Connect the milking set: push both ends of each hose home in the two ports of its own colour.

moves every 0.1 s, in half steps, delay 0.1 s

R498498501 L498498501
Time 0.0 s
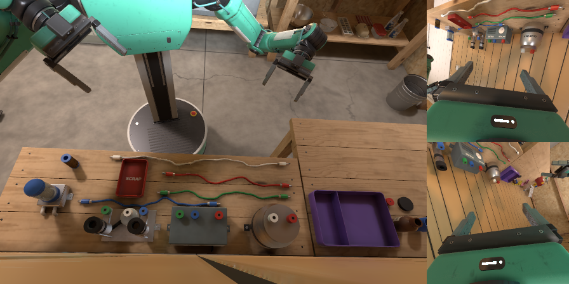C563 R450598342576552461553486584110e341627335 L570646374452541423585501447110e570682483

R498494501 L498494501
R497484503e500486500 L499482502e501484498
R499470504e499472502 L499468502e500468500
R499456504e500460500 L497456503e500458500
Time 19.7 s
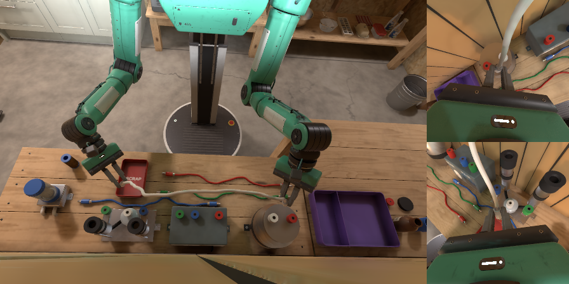C563 R442685294551559438428490431015e430677416 L567664282490582444422528556016e554668389

R514534432483514474500e545500465 L485504472499490534500e510492480
R511532454483514474500 L492504482501490534500e504494486
R509522478485512478500 L496502494503492528500e496494488
R502512496488510482500 L498500500502494520500e504498494
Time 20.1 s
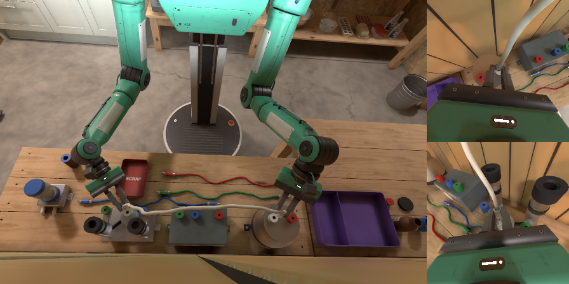C563 R444692280555540427421497439015e438677412 L564665276474578443413507550015e554666386

R500506502 L498500502502496512500
hold
R500498502500500500500
hold
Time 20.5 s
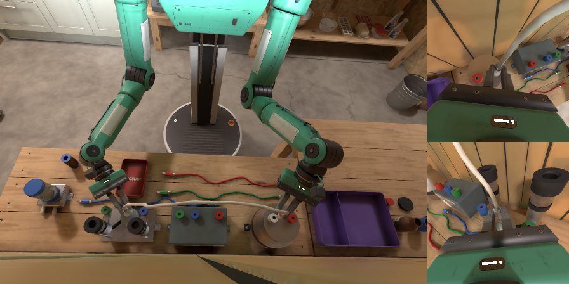C563 R444693280555534424419500442015e440677413 L564666276469577444412500548015e555666386

hold
hold
hold
R496500502 L500502502
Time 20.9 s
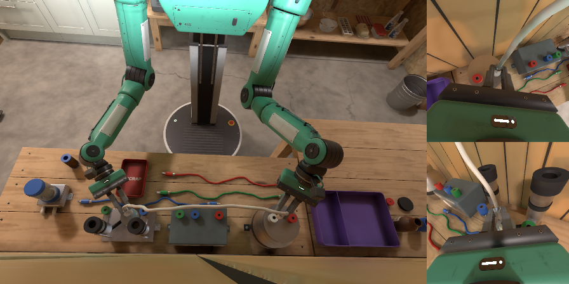C563 R444693280555534424419500442015e440677413 L564666276469577444412500548015e555666386

R492500504 L500508502
R490500504 L498510502
R492502506 L498508504
R496504504 L498508502
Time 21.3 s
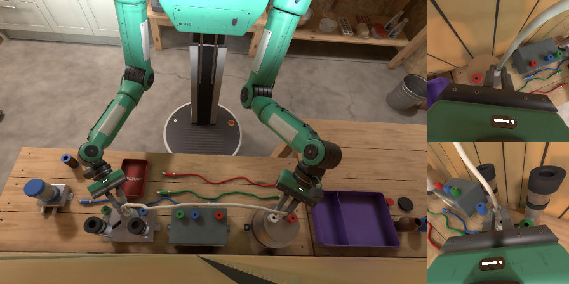C563 R442694280555535424419500442015e439677413 L564668276469577444412500548015e555667387

R500508502 L500510502
R502510502 L502512502
R502512502 L502514502
R500516502 L500516502
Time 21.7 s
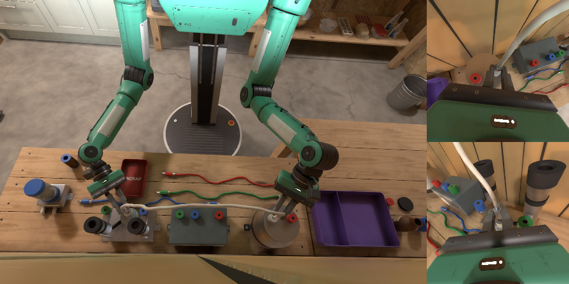C563 R442696281555534424419500442015e439677413 L563670276469577444412500548015e555668388

R500516502 L500516502
R500514504 L500514502
hold
hold
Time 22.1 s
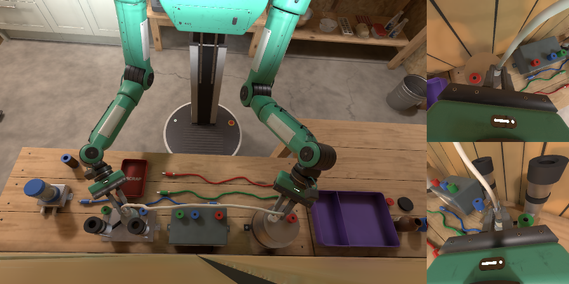C563 R442697280555533423419499442015e439677413 L563672276469576443412500548015e555668389

hold
hold
R500522504 L502520502
R500534504 L502532502
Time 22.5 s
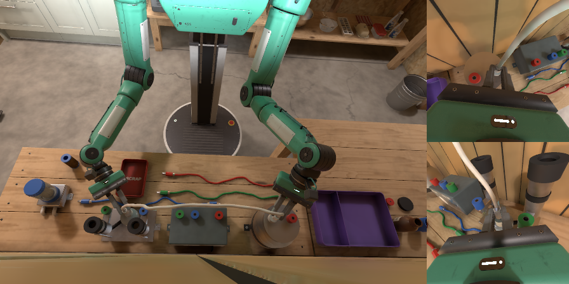C563 R442698280555533423419499442015e439677412 L563673276469576443412500548015e555668389

R500544504 L502542500
R502552504 L500552500
R502556504 L500552500
R500552504 L500550500
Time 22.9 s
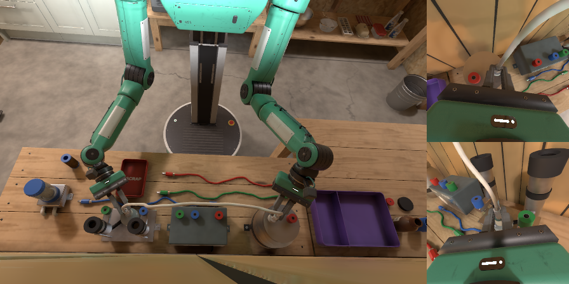C563 R442700280555529422419499442016e439677411 L563674276469574440412501547016e555669391

L500552500
R500546504 L500546500
R500528504 L500528500
R500508504 L500508500
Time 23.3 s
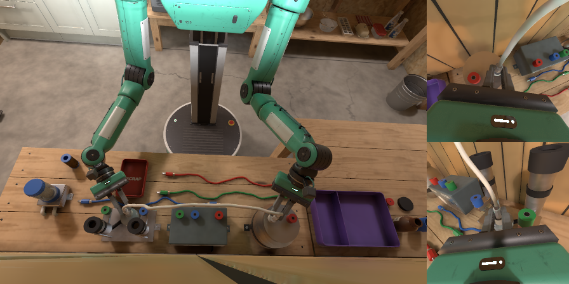C563 R442700280555529422419499442016e439677412 L563675276468573440412501547016e555669391

R500496504 L500494502
R500486504 L500484502
R500482504 L502482502
hold
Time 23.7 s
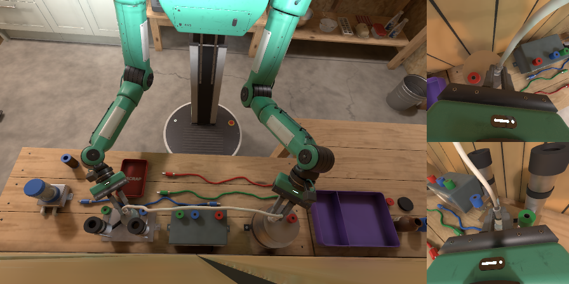C563 R442700280554535424419500442015e438678413 L563675276469577445412499548016e556669389

R500488504 L502488502
R500492506 L502492502
hold
hold
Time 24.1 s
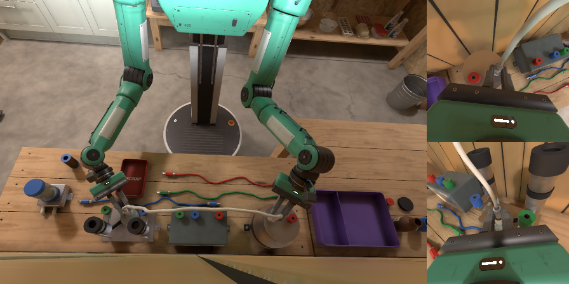C563 R442700280554536424419500442015e438677413 L563675276469577445412500548016e556668389

hold
hold
R502496504500500500500 L502496504500500500500
hold
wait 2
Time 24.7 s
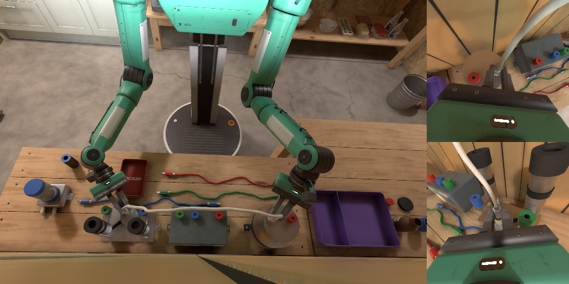C563 R442700280554536424419500442015e438677413 L563675276470577445412500548016e556668389

R502496502500500500500
hold
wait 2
R502496502498500500516 L502498504500500500516
hold
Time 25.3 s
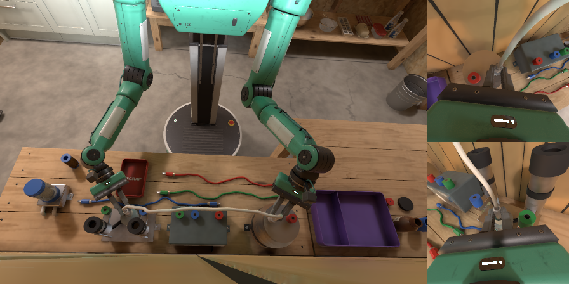C563 R442700280554536424419499442024e438677413 L563675276470577444412500548017e556668389

hold
R500502504 L500500502
R498500508 L502498504
R489490524498500504500 L511490522496502496500
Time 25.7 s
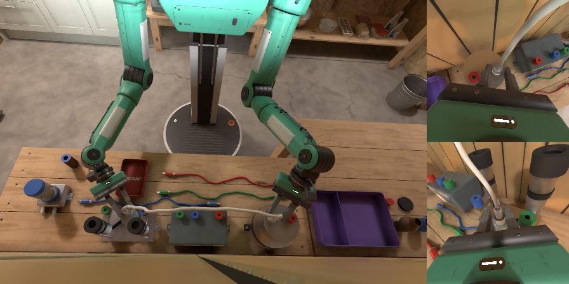C563 R442700281554536424419499442031e438677413 L564674277470578445412500548032e556668389

R485480542496500514500 L523486543494504490500
R491480548493502530500 L525488549496508480500
R499484544493504544500 L523494545497510470500
R507488538495504550500e517504546 L523502539497512466500
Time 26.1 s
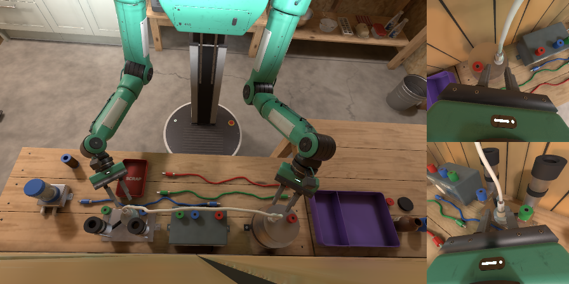C563 R440697290544543421420480444031e437679424 L568672286478579443416514552032e560672396

R513488536497502550500e527504541 L523506537499512464500
R519488536501502550500e533504535 L523508537501512464500
R523488537503502550500e541502529 L521510537503510464500
R525490537505502550500e547500523 L521512537503510464500
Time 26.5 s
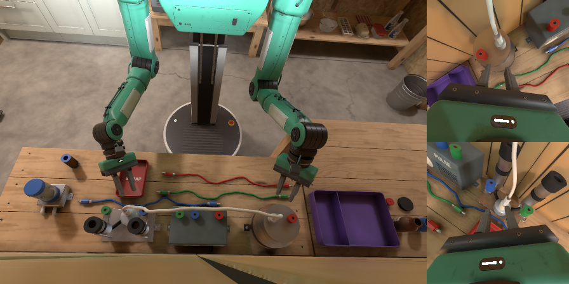C563 R444695297524556421432451445031e444679433 L573674293496583445428536559032e567675404

R527492537509502550500e552500519 L521514535505512464500
R529492535511500550500e552498513 L521518533509510464500
R531492533513500548500e552496509 L523518531511510464500
R531496533517500548500e552494505 L521520531511510464500
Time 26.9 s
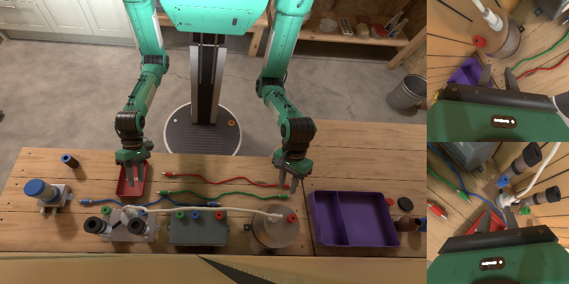C563 R451693305500567426454434441031e455679437 L578678300515585449445550567032e575677409

R531496533519500546506e548494499 L521520531513510464505
R533496531521498547500 L521522529515510464500
R533498529523498547506e522498489 L521526527517510464507
R533500529523498545500e501500478 L521526527521510466500
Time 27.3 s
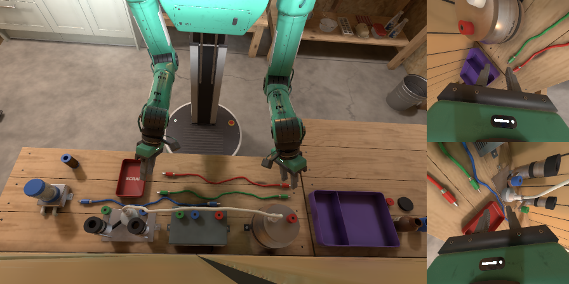C563 R458693311475574437479432430043e464678436 L583683306534583457465554577044e583677412

R531502529525498543507e485504468 L521526527523510467507
R529504527529498541500e495500462 L519528524523510467500
R527506525531498539508 L519532522525510467508
R529508523533496537500e513496456 L522532519527508469500
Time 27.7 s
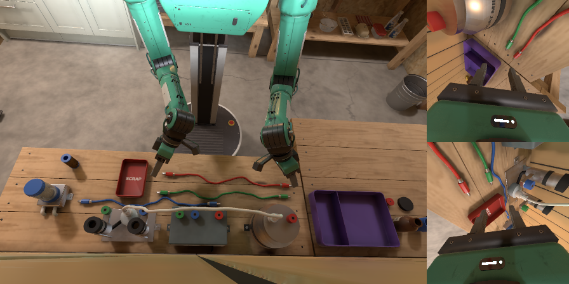C563 R465694317453574452499445416058e463678430 L587690311552579468485546588059e589675412

R528512521535496535505e503498448 L520534518531508471505
R524518517537496535500e501496444 L518536516533510471500
R520522514537496531500e505492444 L514538512535510471500
R516528510539494529500e503490444 L512542510537510473500
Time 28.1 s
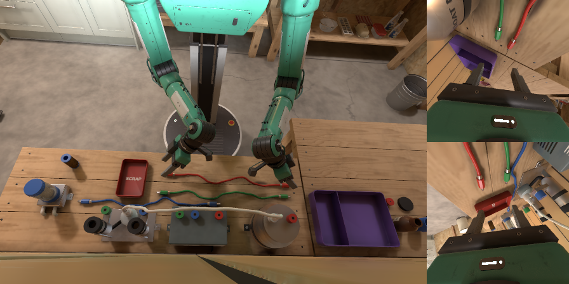C563 R471698321435570471513472405063e464677419 L592698314568572483499524597064e593674407

R512532508539494525500e497490440 L510542506537508477500
R506534504532496519500e499490452 L506540502530506483500
R502530500522498511500 L502532500520504488500
R500516502512498504500 L500516502510502496500
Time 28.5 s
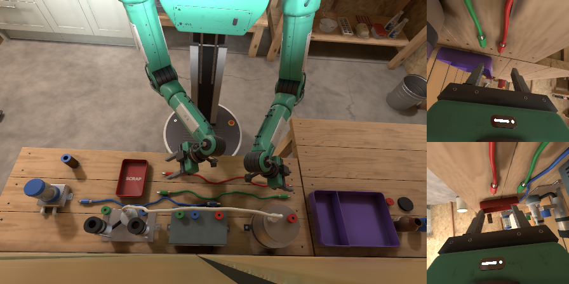C563 R473706321425564485519499402063e464675409 L594707315577564495506501600064e592672402

L498502502
hold
hold
hold
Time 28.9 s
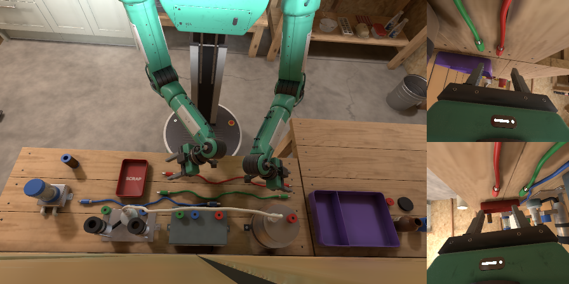C563 R473706321425564485520500402063e464675409 L594708315576564495506500600064e591672401

hold
R498498500 L496498502
R496500500 L494496502
hold
